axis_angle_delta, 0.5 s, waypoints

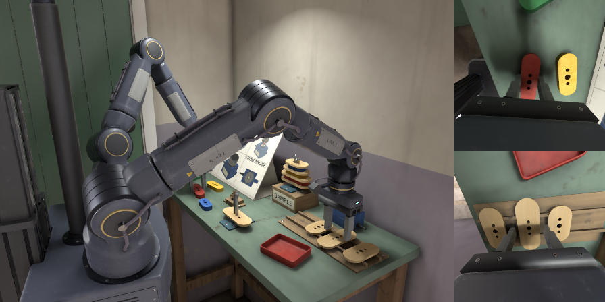R 624 -149 42, 0 0 -100, -18 98 0, 58. L 357 338 16, 0 0 -100, 100 -4 0, 34. Base. Camera 68 -819 528, 32 90 -29, 94 -34 -2

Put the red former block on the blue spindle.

left position: 0.7 -3.4 5.3; rotation: 0.01 -0.10 0.99 1.9; gripper: 0.0
base: 0.0 0.0 0.0
